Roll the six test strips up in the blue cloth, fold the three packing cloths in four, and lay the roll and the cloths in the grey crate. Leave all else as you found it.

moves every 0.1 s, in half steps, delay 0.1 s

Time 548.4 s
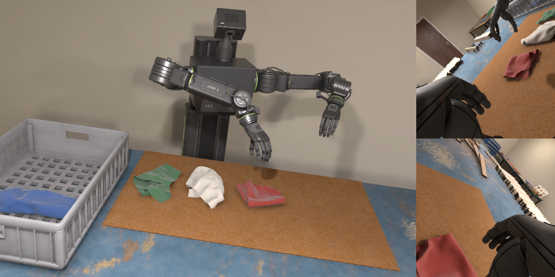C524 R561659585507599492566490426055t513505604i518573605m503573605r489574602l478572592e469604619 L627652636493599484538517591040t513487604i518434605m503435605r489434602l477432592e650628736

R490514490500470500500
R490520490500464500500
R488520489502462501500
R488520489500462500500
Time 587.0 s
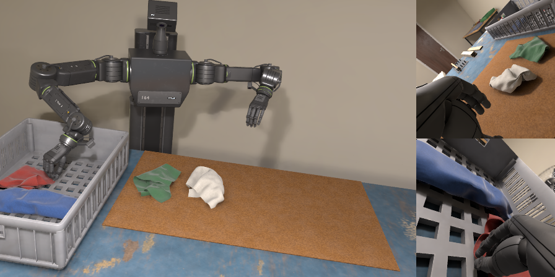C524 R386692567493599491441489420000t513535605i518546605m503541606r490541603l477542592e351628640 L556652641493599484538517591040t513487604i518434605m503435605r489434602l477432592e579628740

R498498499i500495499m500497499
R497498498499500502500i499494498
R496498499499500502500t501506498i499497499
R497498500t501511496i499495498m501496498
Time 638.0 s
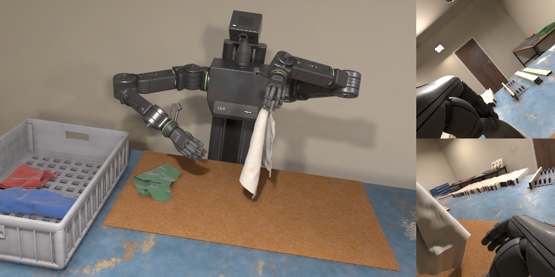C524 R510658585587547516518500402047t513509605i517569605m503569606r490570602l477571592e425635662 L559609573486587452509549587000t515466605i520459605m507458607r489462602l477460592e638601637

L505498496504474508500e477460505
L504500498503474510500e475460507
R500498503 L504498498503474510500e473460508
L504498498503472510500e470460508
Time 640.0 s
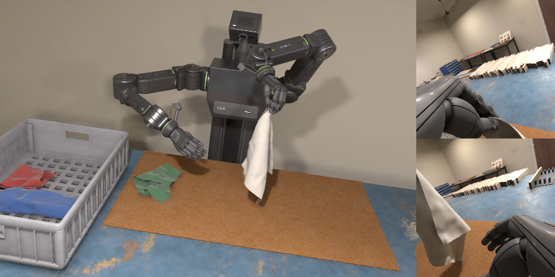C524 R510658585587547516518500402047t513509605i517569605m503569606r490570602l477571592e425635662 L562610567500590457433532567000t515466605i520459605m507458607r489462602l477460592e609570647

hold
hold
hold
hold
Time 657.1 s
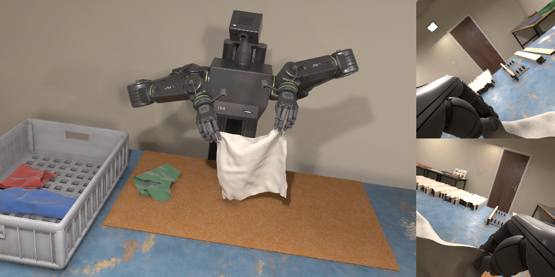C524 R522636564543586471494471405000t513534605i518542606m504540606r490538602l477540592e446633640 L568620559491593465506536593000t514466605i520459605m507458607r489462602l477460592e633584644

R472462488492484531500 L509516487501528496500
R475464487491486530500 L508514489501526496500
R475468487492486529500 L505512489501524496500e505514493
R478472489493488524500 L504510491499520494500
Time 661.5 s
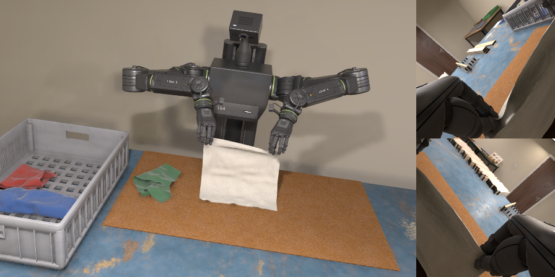C524 R516654589504599484527483405000t513535605i519543606m504540606r490538602l477540592e438622648 L572654585493599485541517590000t514465605i520458605m507458607r489462602l477460592e650600648

R503550561513500502500e494492508 L504550560512500494500i496513494
R503548558513500502500e495494507 L506548558512500494500
R502546556512500504500e498494503 L505544555511500495500
R501540547510500503500e500488503 L505538548511500495500
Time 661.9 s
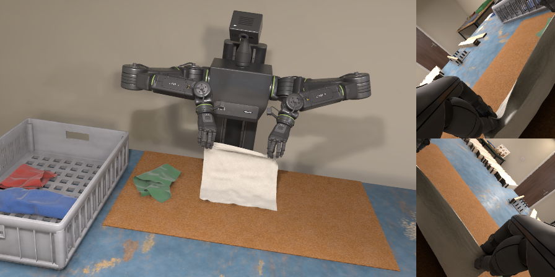C524 R517662599503600491527490404000t513535605i519543606m504540606r490538602l477540592e436620649 L573662595496600491542509590000t514464605i518457606m507458607r489462602l477460592e653605649

R501534540510500503500e499490502 L506534541508498496500
R500524532 L504526530507498497500
R500518524 L504518522505498496500
R498510516 L502510514
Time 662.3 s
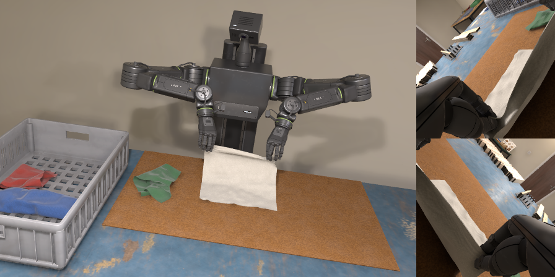C524 R517668606501600495527495404000t513535605i519543606m504540606r490538602l477540592e436619649 L573668601497600496541505591000t514464605i518457606m507458607r489462602l477460592e654607649

L501504508501500498500
R498502506502502501500
hold
hold
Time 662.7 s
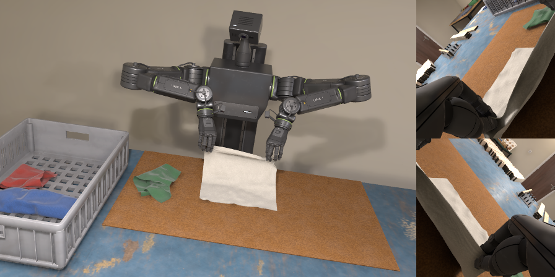C524 R517669607501600496527496404000t513535605i519543606m504540606r490538602l477540592e436619649 L573669603498600497542504591000t514464605i518457606m507458607r489462602l477460592e654607649

hold
R499500492503500500500 L503500490502498497500
R498500479507502500500 L502500477505498496500
R499502460510504503500 L502500460509496494500
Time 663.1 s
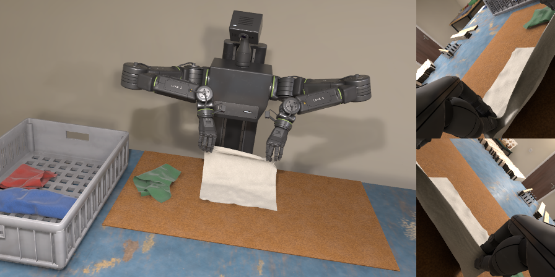C524 R517669606500600497527497404000t513535605i519543606m504540606r490538602l477540592e437619649 L573669602498600498541503591000t514464605i518457606m507458607r489462602l477460592e654607649

R499504450513506502500 L501502450512494494500
R500508444515506503500 L502506442515494493500
R500512444515506503500 L502510442515494493500
R501518447515506503500 L503516443515494493500
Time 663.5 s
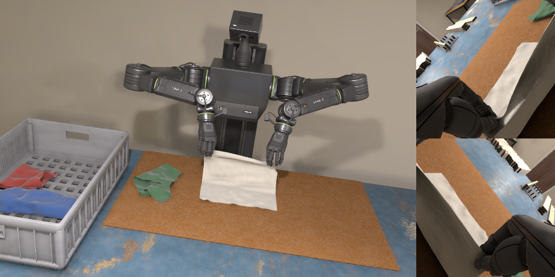C524 R517670598499600505524505403000t513535605i519543606m504540606r490538602l477540592e440619646 L573670593502600505539495592000t514464605i518457606m507458607r489462602l477460592e649605644

R501524447515506503500 L504524446515494493500e459498464
R501528450515506503500e537506472 L504528446515494493500e458500463
R501530450515506503500 L503530448515494493500
R500532451515508503500 L504530449513492492500
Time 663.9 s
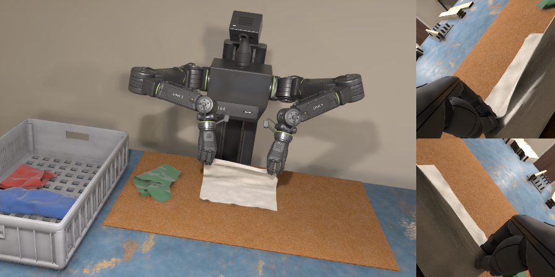C524 R518674589497599515521515403000t513535605i519543606m504541606r490538602l477540592e446620641 L574674584505599515536485592000t514464605i518457606m507458607r489462602l477460592e642605639

R501534454515508503500 L503532451512492494500
R500538456512508504500 L505536452511492495500
R501540457509506501500 L505538455508494496500
R502544460506506502500 L506540457507494497500
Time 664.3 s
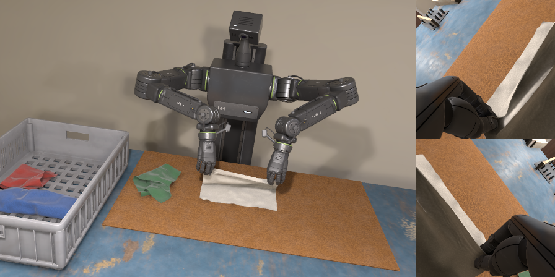C524 R518680580496597523516524404000t513536605i519543606m504541606r490538602l477540592e453622636 L574680575507597522532477592000t514464605i518457606m507458607r489462602l477460592e636607632

R501544461504506501500 L503542461504494498500
R500546466498506499500 L504544463498494499500
R499544470491504499500 L504544466493496500500
R496538478486504500500 L504538473487496501500
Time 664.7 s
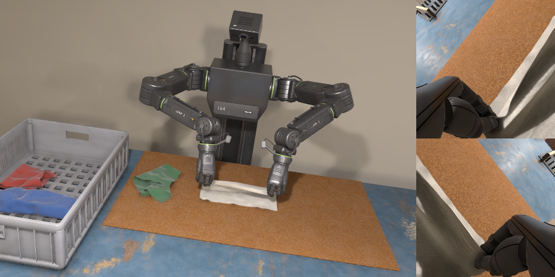C524 R518687574496597526514526404000t513536605i519543606m504541606r490538602l477540592e458627633 L574687568507597525529474592000t515464605i518457606m507458607r489462602l477460592e631612628

R498530486481502499500 L502530484483498503500
R497522493482502497500 L501520491482498504500
R497514498485500497500 L501514498485500504500e512522501
R497508500
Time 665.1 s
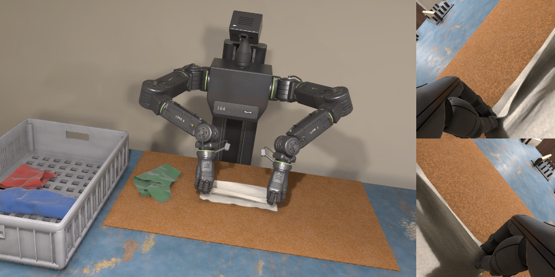C524 R518692570497599516513516402000t513535605i519543606m504541606r490538602l477540592e458630633 L574692565504599516528483594000t515465605i518457606m507458607r489462602l477460592e631615627

L502502501
hold
hold
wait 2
R499500502507502500500 L502500501507498497500
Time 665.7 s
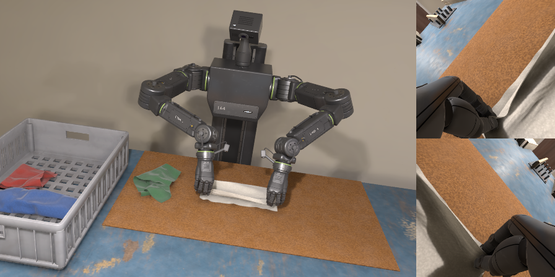C524 R518693570498599514513514402000t513535605i519543606m504541606r490538602l477540592e457631633 L574693564503599514529486595000t515465605i518457606m507458607r489462602l477460592e632617627

R498500499516504502500 L500500500515496493500
R500500497522506503500 L500498497522494493500
R500500497525506503500 L498498499525494493500
R500500497525504503500 L498498499525496493500
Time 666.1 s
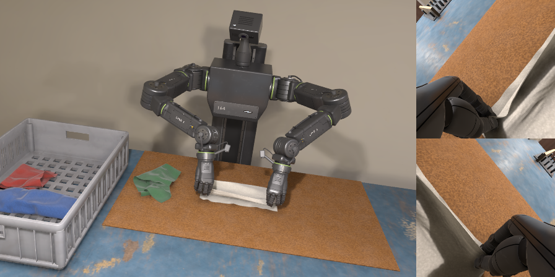C524 R518693570497597522511523403000t513536605i519543606m504541606r490538602l477540592e460631632 L574693564506597522526477594000t515464605i518457606m507458607r489462602l477460592e630618626

R500500500520504502500e534498487 L497498500520496492500e474508489
R500500500513502502500 L499498502513498495500
hold
hold
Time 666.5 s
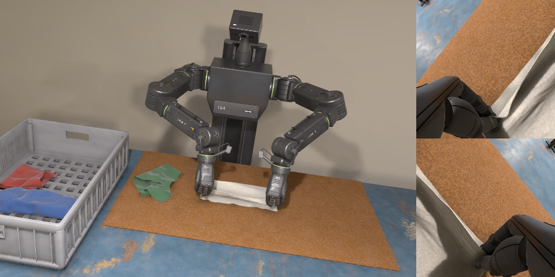C524 R519693569497594533509533406000t513536605i519543606m504541606r490538602l477540592e465630630 L574693564508594533524466591000t515464605i518457606m507458607r489462602l477460592e625619624

hold
R499498502 L500498500r500499500
R500496497t501513494i498493497m499499498r499507501l499505501 L500496497t500488494i499506497m497503497r499493502l498494501
R499496494t500493499i499510500m499512500r499517502l497515502 L499496494t499507499i500490500m497491498r499482502l497484502
R499494494t500479500i499519500m500523499r499528501l499525500 L499494494t498521500i500479500m498481499r499476501l500475500
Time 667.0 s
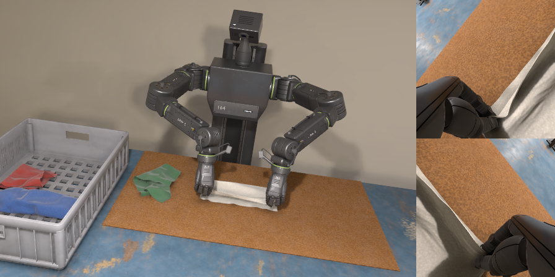C524 R519693569496594534509534406000t513536605i518544606m504541606r489539602l477541592e465630630 L574693564508594533524466591000t514464604i518456606m506458607r489460602l476459592e625619624

R501494496t499475500i500520499m500523500r501518499l501520499 L496494495t498523500i500480499m499478499r501480499
R501494496t499482500m500515499l502510499 L496494495i500485499r502489499l502490498
R501494496t500493499i500506499m500505499r501504499l502506499 L496496495t500507500i500495499r501495499l501494499
R499496494t500499500 L498496496l501497499
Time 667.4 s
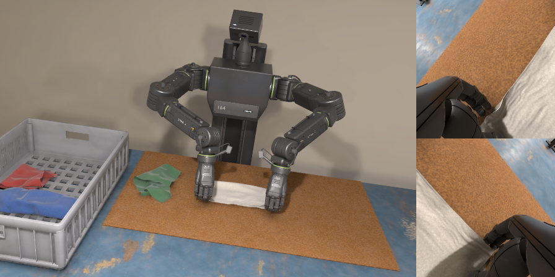C524 R519692568496594534509534406037t512514604i518564606m503565606r489563603l476564593e466630630 L574692563508594533524466591037t512485604i517436605m504437605r489436603l476435592e624619623

R500496493 L496494495
R500496493 L496494495r500499500
R501494496 L497494493
R501494496 L499494494
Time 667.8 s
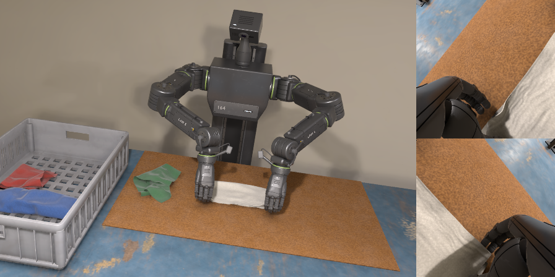C524 R519691566496594534509534406040t512513604i518566605m503565605r490566603l477568592e467630629 L573691561508594533524466591040t513487604i517435605m504434605r489434602l477433591e623620623

R501494496 L499494494
R501496496 L498494496
R501496496 L498496496
R501496496 L498496496
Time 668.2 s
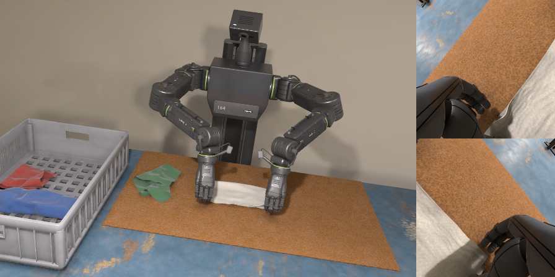C524 R519691565496594534509534406039t512513604i518566605m503565605r490566602l477568592e468630629 L573691560508594533524466591040t513487604i517435605m504434605r489434602l477433591e622620622

R500494497 L498494496
R498494499 L498492499
R499494502
hold
